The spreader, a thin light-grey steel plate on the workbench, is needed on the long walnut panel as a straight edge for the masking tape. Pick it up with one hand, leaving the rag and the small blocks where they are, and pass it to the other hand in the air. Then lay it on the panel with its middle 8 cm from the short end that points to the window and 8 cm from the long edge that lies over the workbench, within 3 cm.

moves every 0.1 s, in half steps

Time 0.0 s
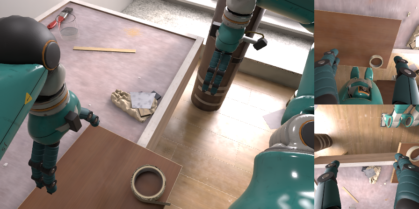C551 R546599365501600500461500408126t500425646i512574647m488574647e615567374 L465597300500600499539501592126t500575645i512426647m488426647e458552228

Rt500501500i500499500m500499500 Lt500499500i500501500m500501500
R489508504500498500500t500509500i500491500m500491500e488506508 Lt500491500i500509500m500509500
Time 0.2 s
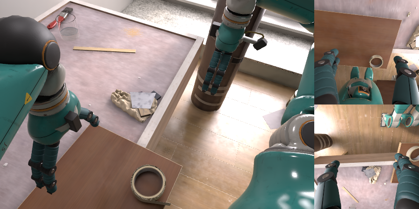C551 R546600366501600500461500408126t500426646i512573647m488573647e615567374 L465597300500600499539501592126t500574646i512427647m488427647e458552228

R470522511500494500500t500512500i500488500m500488500e473516519 Lt500488500i500512500m500512500
R449538520500488500500t500511499i500489499m500489499e456522528 Lt500489500i500511500m500511500
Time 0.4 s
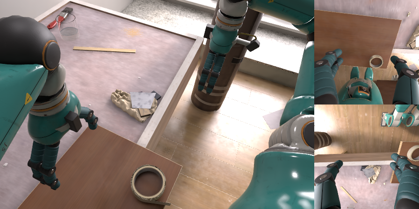C551 R542603367501600500464500407111t500435646i512563647m488563647e613569376 L465597300500600499539501592112t500565646i512436647m488436647e458552228

R431552526500484500500t500508499i500490499m500490499e443522531 Lt500492500i500511500m500511500
R420558530499482502500t500506500i500489500m500489500e439514527 Lt500494500i500511500m500511500
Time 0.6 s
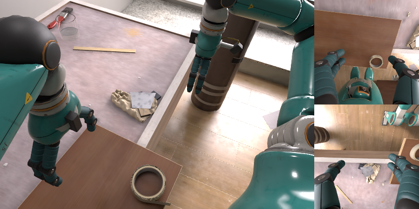C551 R534609370501600500470500405100t500440645i512557646m488557646e606571380 L465597300500600499539501592101t500560646i512442647m488442647e458552228

R419558529499482502500t500506500i500488500m500488500 Lt500494500i500511500m500511500
R419558529502484501500t500506500i500488500m500488500 Lt500494500i500511500m500511500
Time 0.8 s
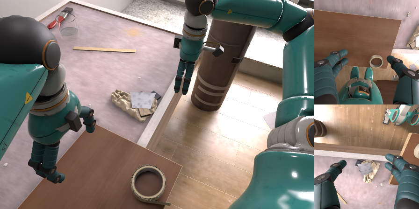C551 R525615373501600499477500403089t500444646i512550647m488550647e599572382 L465597300500600499539501592090t500557646i512449647m488449647e458552228

R420558530502484501500t500507500i500495500m500495500 Lt500493500i500509500m500509500
R420558530500482503500t500508500i500495500m500495500 Lt500492500i500504500m500504500
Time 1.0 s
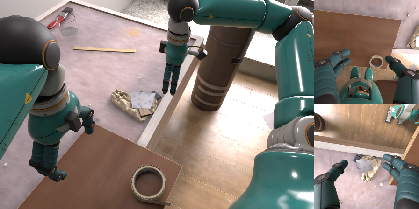C551 R516622376501600500483500401081t500448646i512546647m488546647e592572383 L465597300500600499539501592081t500553646i512455647m488455647e458552228

R419560529500482503500t500509500 Lt500492500i500503500m500503500
R423564527500482503500t500501500i500496500m500496500 Lt500502500i500501500m500501500
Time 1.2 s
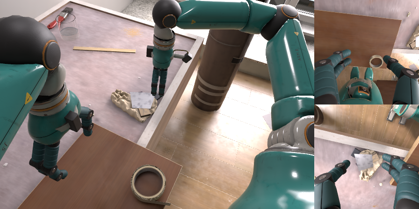C551 R507629379501600500490500400074t500453646i512544647m488544647e584572384 L465597300500600499539501592076t500548646i512456647m488456647e458552228

R429570526500484503500t500514499i500485499m500485499 Lt500492500i500510499m500510499
R448564519502490501500t500503500i500499500m500499500e447498498 Lt500498500i500501500m500501500
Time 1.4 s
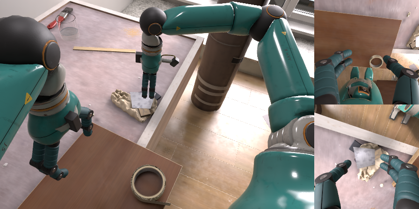C551 R500636382501600500496500400062t500458645i512537646m488537646e576572385 L465597300500600499539501592070t500546646i512460647m488460647e458552228

R474552510502494501500t500503500i500499500m500499500 Lt500496499
R490536502t500497500i500507500m500507500 Lt500499499
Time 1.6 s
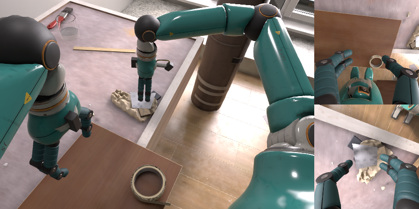C551 R498641383500600500498500400064t500458646i512539646m488539646e572572384 L465597300500600499539501592070t500545646i512458647m488458647e458552228

R499528502i500504500m500504500
R500516500
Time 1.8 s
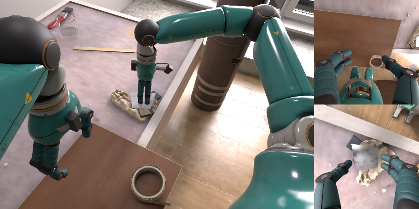C551 R498644383500600500498500400068t500457645i512542646m488542646e572572384 L465597300500600499539501592070t500544645i512457647m488457647e458552228

R500506500
hold
hold
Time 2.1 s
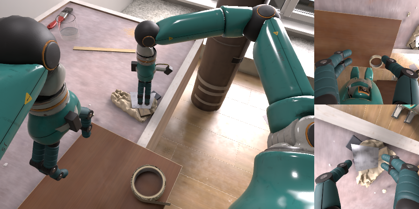C551 R498644383500600500498500400069t500456645i512542646m488542646e572572384 L465597300500600499539501592070t500544645i512457647m488457647e458552228

R499516502499498494500
R496532502500496490500
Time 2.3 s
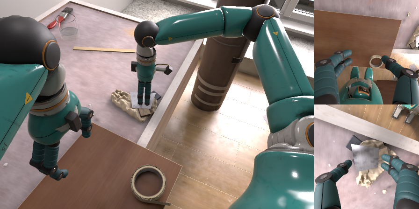C551 R498645383501600500498500400069t500456645i512542646m488542646e570573384 L465597300500600499539501592070t500544645i512457647m488457647e458552228

R497534500e477498496
R502528501
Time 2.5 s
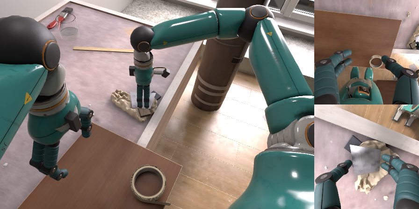C551 R497649383505600501499501400069t500456645i512542646m488542646e568573384 L465597300500600499539501592070t500544645i512457647m488457647e458552228

R502518501
R502514501
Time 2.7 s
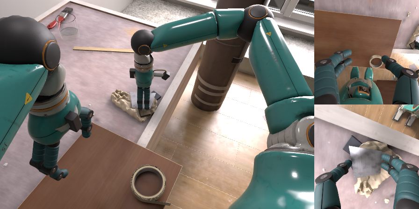C551 R498652383504600501499501400069t500456645i512542646m488542646e567573384 L465597300500600499539501592070t500544645i512457647m488457647e458552228

hold
R500506500
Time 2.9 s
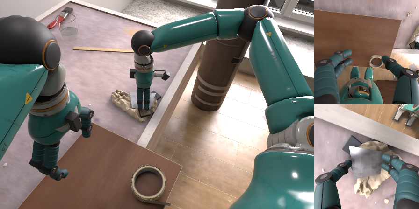C551 R498652383504600500500500400069t500456645i512542646m488542646e567573384 L465597300500600499539501592070t500544645i512457647m488457647e458552228

hold
Rm500501501
Rt500504500i500496500m500496501
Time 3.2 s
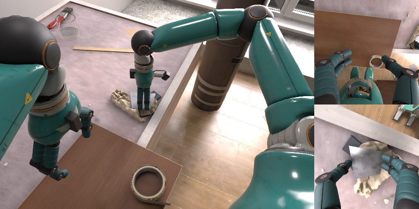C551 R498652383504600500500500400069t500456645i512542646m488542646e567573384 L465597300500600499539501592070t500544645i512457647m488457647e458552228

Rt500505500i500495500m500495500
Rt500505500m500495500
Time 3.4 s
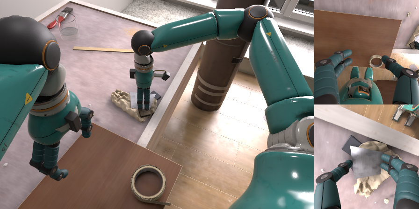C551 R498652383504600500500500400065t500459645i512541646m488541646e567573384 L465597300500600499539501592070t500544645i512457647m488457647e458552228

Rt500505500i500495500m500495500
Rt500499500i500500501
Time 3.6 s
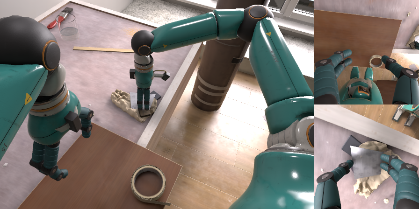C551 R498652383504600500500500400063t500460645i512540646m488541646e567573384 L465597300500600499539501592070t500544645i512457647m488457647e458552228

Rt500499500
hold
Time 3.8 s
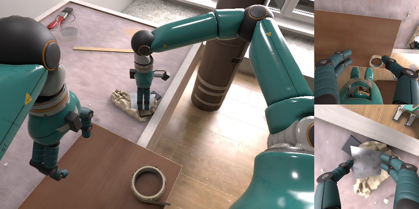C551 R498652383504600500500500400063t500460645i512540647m488541646e567573384 L465597300500600499539501592070t500544645i512457647m488457647e458552228

Rm500495500
hold
Rt500501500i500499500m500499500
Rt500505499i500496499m500496500
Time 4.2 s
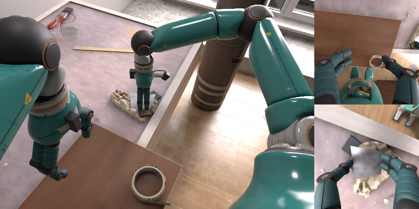C551 R498652383504600500500500400063t500460645i512540647m488540646e567573384 L465597300500600499539501592070t500544645i512457647m488457647e458552228

Rt500506499
Ri500495500m500495500
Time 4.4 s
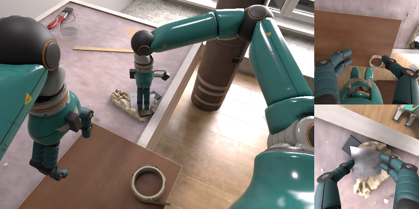C551 R498652383504600500500500400059t500463645i512540646m488539646e567573384 L465597300500600499539501592070t500544645i512457647m488457647e458552228

Rt500505500i500495500
Rt500504500i500494500m500494500
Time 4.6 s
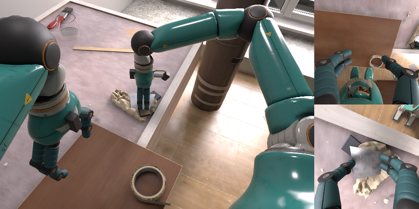C551 R498652383504600500500500400056t500465645i512539646m488539646e567573384 L465597300500600499539501592070t500544645i512457647m488457647e458552228

Rt500504500
Rt500504500i500494500m500494500
Ri500493500m500493500
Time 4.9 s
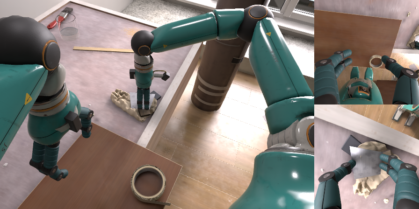C551 R497652383504600500500500400055t500466645i512538646m488538646e567573384 L465597300500600499539501592070t500544645i512457647m488457647e458552228

Rt500505499
Ri500494499
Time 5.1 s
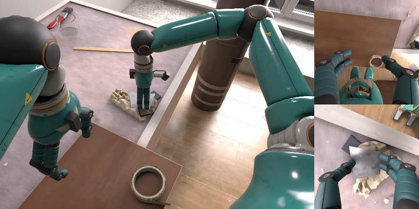C551 R497652383504600500500500400055t500465645i512537647m488537646e567573384 L465597300500600499539501592070t500544645i512457647m488457647e458552228

hold
hold
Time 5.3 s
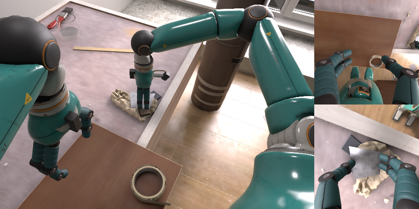C551 R497652383504600500500500400055t500465645i512537646m488537646e567573384 L465597300500600499539501592070t500544645i512457647m488457647e458552228

hold
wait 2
R502484501 L498506506507502495500t500493501i500506500m500506500
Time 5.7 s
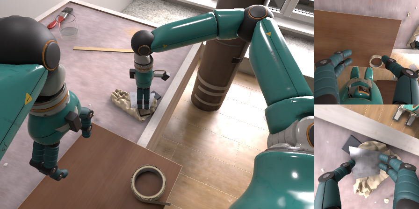C551 R497652383504600500500500400055t500465645i512537646m488537646e567573384 L465597300500600499539501592070t500544645i512457647m488457647e458552228

R500460500 L495512512513506490500t500488501i500512500m500512500
R492444485501492506500 L492516516520510485500t500488500i500512500m500512500
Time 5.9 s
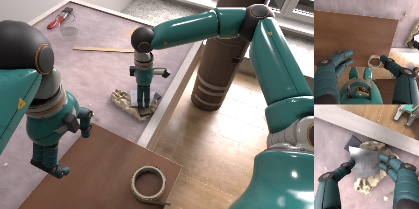C551 R498648383504600501499501400055t500465645i512537646m488537646e568572384 L465598302504600504541495591059t500538646i512462647m488462647e456554226

R486440470498482512500 L492518522525512482500t500488500i500512500m500512500
R483456458496476515500 L491522524528512482500t500496499i500503499m500503499
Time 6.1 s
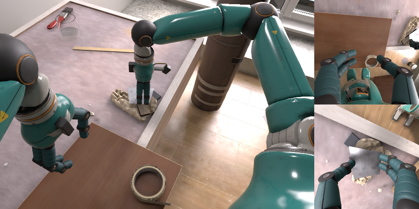C551 R496641380500600500506500400055t500465645i512537646m488536647e570571384 L464600304511598513544483588045t500531646i512469647m488469647e453558224

R483476455493476518500 L491524524529512480500t500483495i500512497m500512497
R482486453492476519500 L491524524528512479500t500495500i500505500m500505500
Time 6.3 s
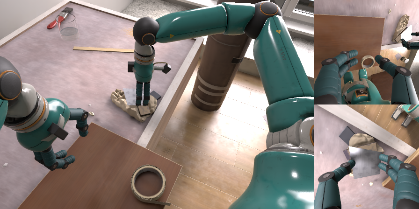C551 R494638375493600497515498401055t500465645i512537646m488536647e572570384 L463602307519595524547470583036t500526645i512473646m488473646e450563221

R482486453492474519500 L491524524527512481500
R482488453492474519500 L491522524528512482500t500493499i500506499m500506499
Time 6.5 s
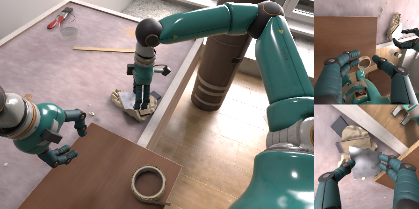C551 R492637369486599493525497403055t500465645i512537646m488536647e573570384 L462605310527591532548458577029t500523645i512476646m488476646e448569219

R480488455492474519500 L491522524529512480500t500501500i500501500m500501500
R482488453492474519500 L491524524528512479500
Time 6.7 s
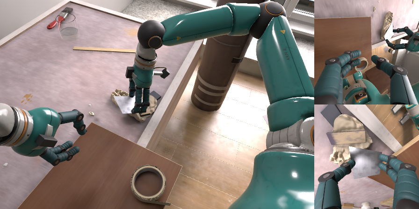C551 R490636365482598489533496406055t500465645i512537646m488536647e574570384 L462606312533586538548450572023t500519644i512479646m488479646e446575217

R482488453492474519500 L491526524527512481500t500505501
R482486453491476521500 L492526525528512482500
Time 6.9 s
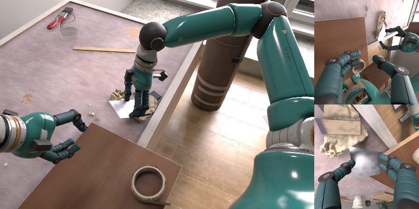C551 R487634358475595483545496411055t500465645i512537646m488536647e575570384 L461610316544577547546436561028t500523645i512478646m488478646e444582216

R482486453491476521500 L494526526528512482500
R480488455493474520500 L497528529527512481500
